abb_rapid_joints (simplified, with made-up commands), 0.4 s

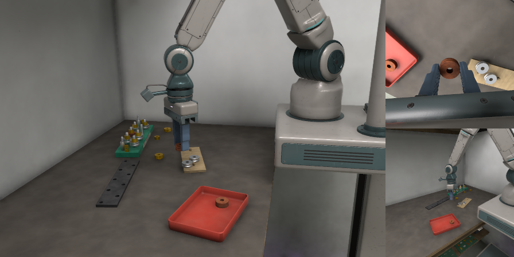R joints -45 29 -15 123 13 30 -21, 414 220 918, 1 -1 -100, 65 -76 1, 31. Torso joints 562. Base. Camera 169 1090 1252, 23 -92 -31, -97 -23 -3
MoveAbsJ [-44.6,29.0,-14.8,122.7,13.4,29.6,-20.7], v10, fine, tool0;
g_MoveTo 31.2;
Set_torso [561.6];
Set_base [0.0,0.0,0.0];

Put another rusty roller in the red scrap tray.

MoveAbsJ [-56.7,29.2,-12.4,121.8,11.5,30.0,-12.0], v300, fine, tool0;
g_MoveTo 0.0;
